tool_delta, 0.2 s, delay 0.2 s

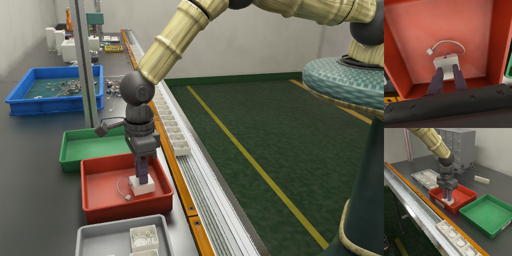R -116 437 651, -1 100 -1, -41 0 91, 22. Camera 476, 1 42 91, 100 -2 0

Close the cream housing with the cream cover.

R500500492501500500539
